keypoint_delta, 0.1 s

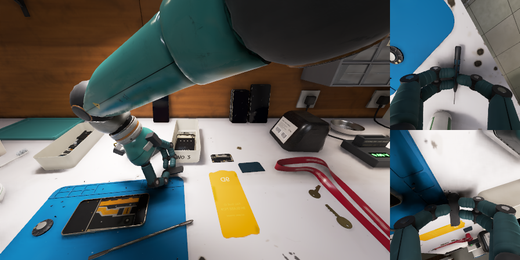R -68 282 287, 45 88 18, 9 -24 97, 12, tips 0 -16 130, 12 13 130, -12 13 131. L -376 291 95, 1 100 2, -64 2 -77, 2, tips 0 11 130, 12 -8 131, -12 -8 131. Base. Head -1 29. Camera 1047, 0 48 88, 100 0 0

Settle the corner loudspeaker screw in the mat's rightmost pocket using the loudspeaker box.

R498499502497499508496505485t500502499i500498499m500497498 L500500500503500503497500497t500496497i500505497m500503499 B500500500 E500499
